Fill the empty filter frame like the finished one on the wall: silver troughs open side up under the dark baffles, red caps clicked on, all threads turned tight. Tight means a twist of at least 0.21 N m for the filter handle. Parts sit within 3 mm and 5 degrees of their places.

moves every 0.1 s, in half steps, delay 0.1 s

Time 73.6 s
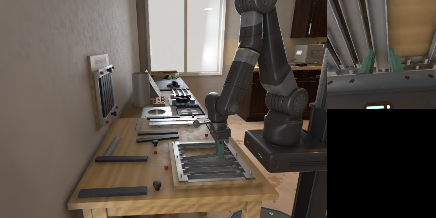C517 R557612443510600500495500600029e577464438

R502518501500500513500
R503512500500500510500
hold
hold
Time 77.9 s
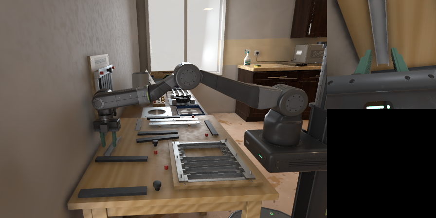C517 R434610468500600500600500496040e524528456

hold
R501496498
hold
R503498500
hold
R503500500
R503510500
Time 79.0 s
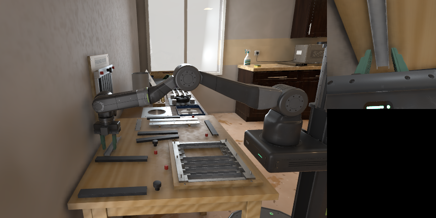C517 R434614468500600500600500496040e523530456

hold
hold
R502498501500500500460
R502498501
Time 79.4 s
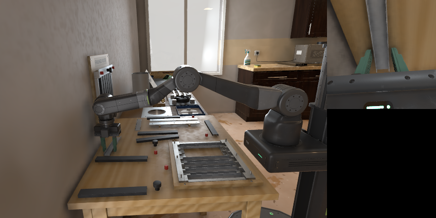C517 R434616468500600500600500496040e523530456

hold
hold
hold
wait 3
R503484500
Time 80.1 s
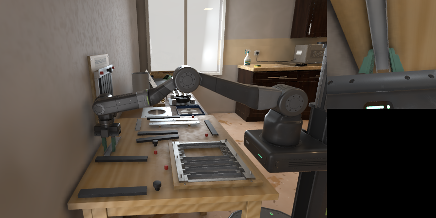C517 R434616468500600500600500496029e523531456

R503470500
R511452499500498500500
R523444498500492500500
R546454494500482500500
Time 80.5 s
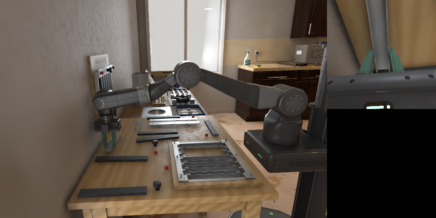C517 R436609468500600500600500498029e524526456

R573476490500472500500
R601490488498462499500
R621496486498454499500
R628500484498450499500
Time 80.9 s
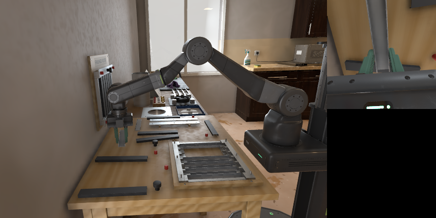C517 R453604466499600499598501522029e533504456

R631502484497450497500
R632502485498452496500
R632502485500452497500
R631502484500450497500
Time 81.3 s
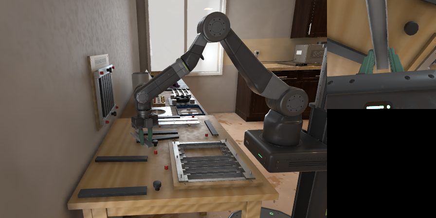C517 R482605463501600498582501557029e547485454

R631500484498450496500
R629500485498450496500
R629502485500450497500
R629502485500450497500
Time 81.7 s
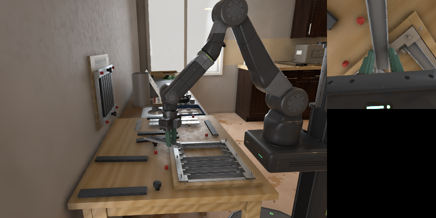C517 R511605459503600498555500584029e561472452

R629502485498452496500
R629502485498452496500
R625500487500452497500
R611500488500458497500
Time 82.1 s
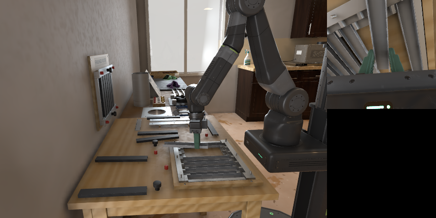C517 R539606456506600499520500598029e573464450

R590500492500466497500
R560500493500478500500
R537500497500486500500
R518500500
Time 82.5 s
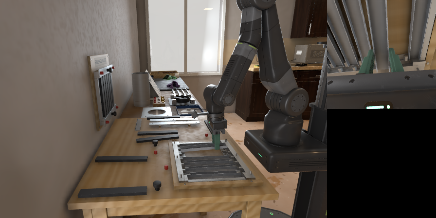C517 R556606454506600500497500600029e581460447

hold
hold
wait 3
R500500500
hold
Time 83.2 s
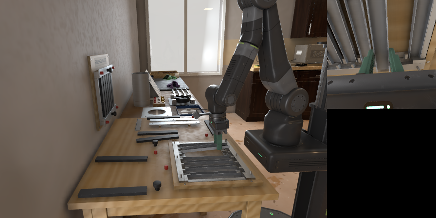C517 R557606454507600500495500600029e582460446

hold
hold
R500508500
R500516500
R499518502500500497500
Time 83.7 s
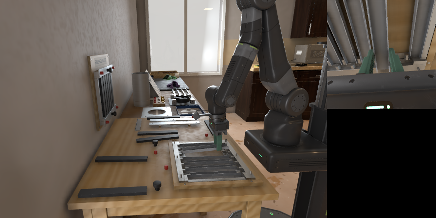C517 R557608454507600500495500600029e581461446

R499518502499500494500
R497512500
R497508500
R500512500501500506500
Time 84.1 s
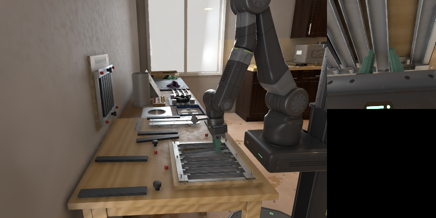C517 R556611454510600500495500600029e575464445

R502518501500500513500
R503516500500500513500
R503510500500500510500
R503504500
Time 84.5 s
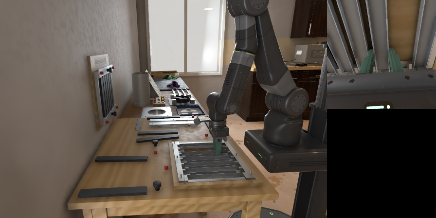C517 R557615454502600500495500600029e573466443

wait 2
R500500500500500500510
R500500500499500502503
hold
R502498501500500500500
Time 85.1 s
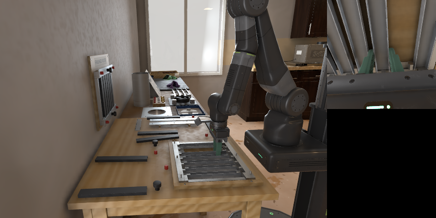C517 R557615454500600500495500600029e572466442

hold
hold
hold
hold
